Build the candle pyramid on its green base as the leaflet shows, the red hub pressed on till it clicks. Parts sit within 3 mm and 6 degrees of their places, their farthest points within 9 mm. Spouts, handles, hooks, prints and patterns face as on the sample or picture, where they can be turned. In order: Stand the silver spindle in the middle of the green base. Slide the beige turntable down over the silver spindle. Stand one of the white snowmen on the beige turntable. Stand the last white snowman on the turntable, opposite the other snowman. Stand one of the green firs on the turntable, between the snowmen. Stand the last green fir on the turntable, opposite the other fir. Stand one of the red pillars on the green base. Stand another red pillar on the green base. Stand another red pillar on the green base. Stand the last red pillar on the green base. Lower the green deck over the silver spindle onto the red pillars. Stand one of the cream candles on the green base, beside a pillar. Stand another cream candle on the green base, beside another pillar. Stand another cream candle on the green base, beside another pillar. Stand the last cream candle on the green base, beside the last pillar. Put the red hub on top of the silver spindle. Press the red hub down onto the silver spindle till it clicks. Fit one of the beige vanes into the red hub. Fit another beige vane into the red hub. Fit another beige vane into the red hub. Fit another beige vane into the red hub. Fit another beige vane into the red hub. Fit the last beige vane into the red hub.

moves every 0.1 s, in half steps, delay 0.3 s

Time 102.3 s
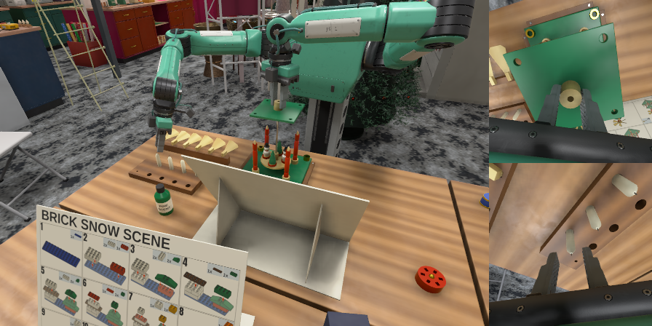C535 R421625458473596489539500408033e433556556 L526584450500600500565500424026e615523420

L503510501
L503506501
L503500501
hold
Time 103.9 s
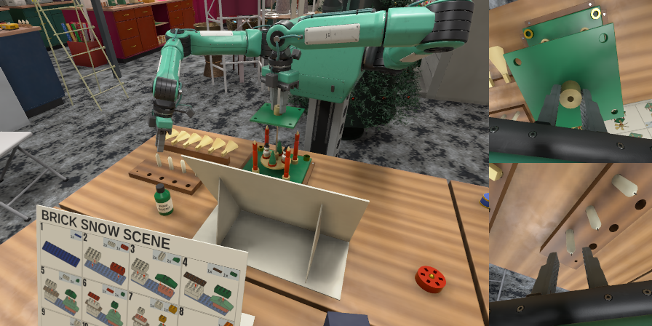C535 R421625458473596489539500408033e433556556 L526589450500600500565500424026e614525419

L503560501e490528492
L503552501e491522494
L504532502
L504514502
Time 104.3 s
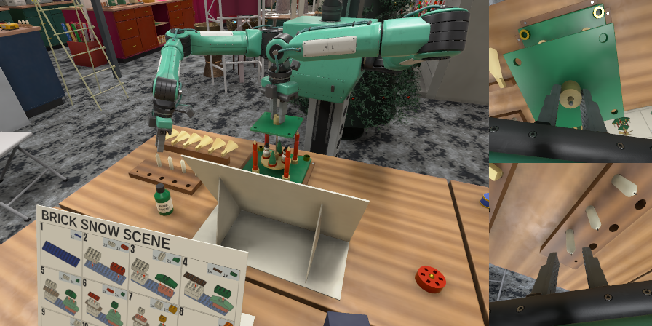C535 R421625458473596489539500408033e433556556 L526598450500600500565500424026e613529418

hold
hold
hold
L502500499
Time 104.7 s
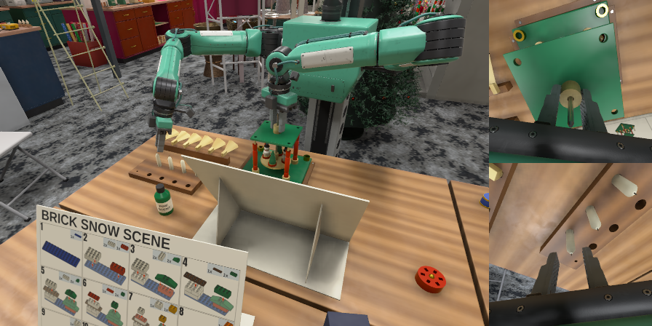C535 R421625458473596489539500408033e433556556 L526605450500600500565500424026e612532417

L502506499501500497500
L503512501
L501518502500500500500
L501520502
L506520501
L503514501
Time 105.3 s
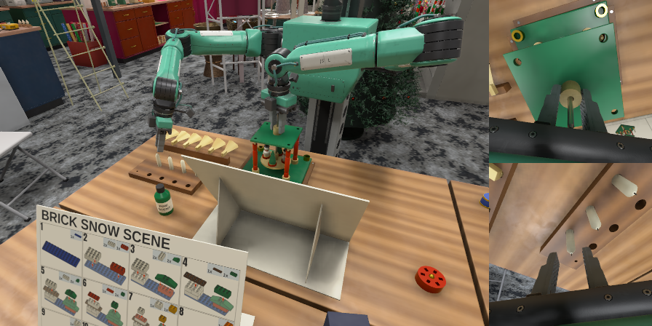C535 R421625458473596489539500408033e433556556 L526607450501600500565499424026e611534417

L503506501
hold
hold
R495522496
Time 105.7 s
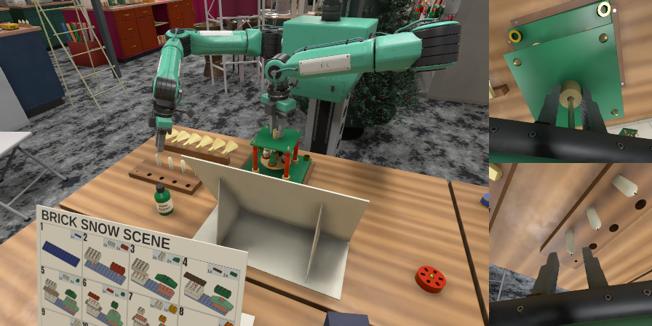C535 R421625458473596489539500408033e433556556 L526609450501600500565500424026e611535417

R488544493
R486550493 L503502501
R490540495 L503500501
R493524497 L504500502
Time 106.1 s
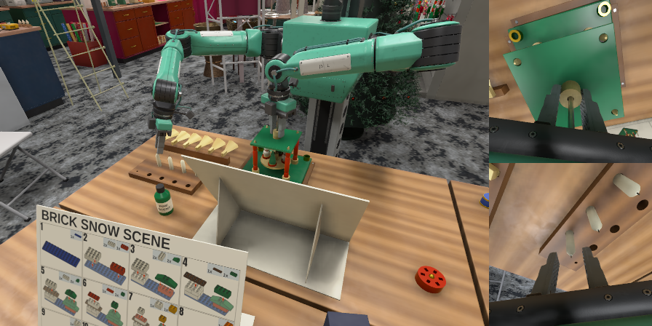C535 R420628458473596489539500408033e433557556 L526609450501600500565500424026e611535417

R500512500498500501467 L506500501500500500519
hold
L504498502
hold
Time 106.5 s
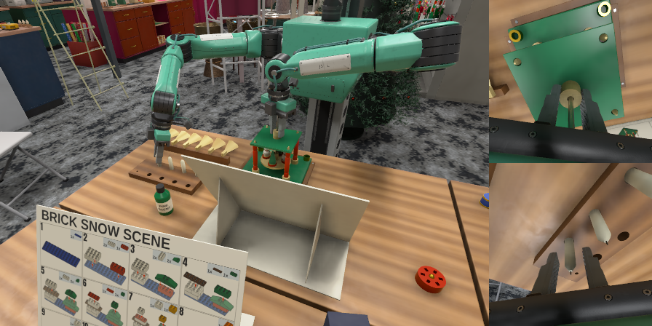C535 R418636456473596489539500408033e433561553 L526609450501600500565500424029e611535417

R501492502 L504494502
R501468502 L515480512
R507442503 L532462520
R530428509 L556454509e547474498
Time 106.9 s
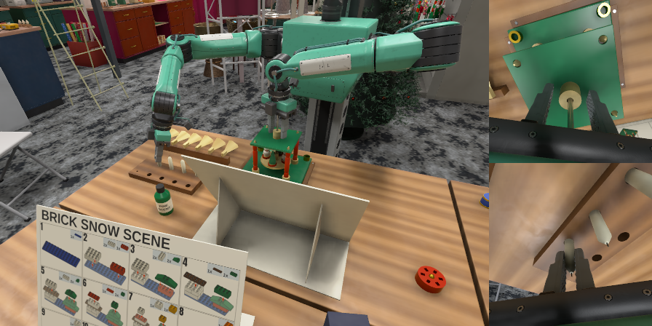C535 R418636457473596488539500408012e433561554 L527609450501600500565500424045e611535417

R556434521500502500500 L576462489e574480493
R589448530 L591482453e601496487
R612464537 L599502421500500500536
R626476540 L592518400
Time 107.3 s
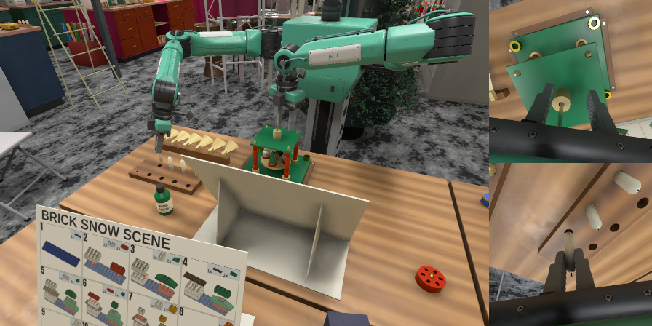C535 R424624459473595488538499408012e433556557 L537602451501600500565500424045e622530416

R629480540502502499500e502482496 L584526391
R632484541 L574532387
R632486541 L571534385e580534503
R632488541 L570536383e568530506
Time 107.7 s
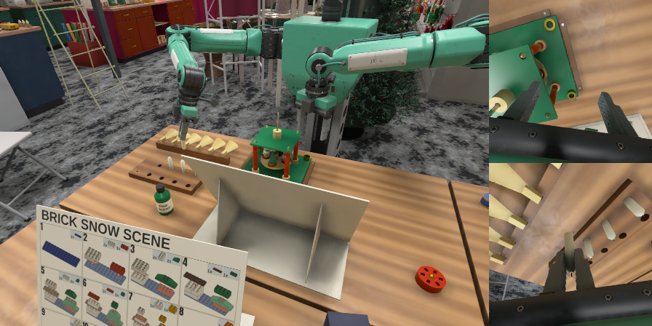C535 R448618467472595488538499407012e432552560 L556604432500600500564500424081e646535414

R630488539 L567534383e559528507
R632488538 L565536384e547530506
R633488540 L562538383e537528505
R633490535 L561538381e525528503
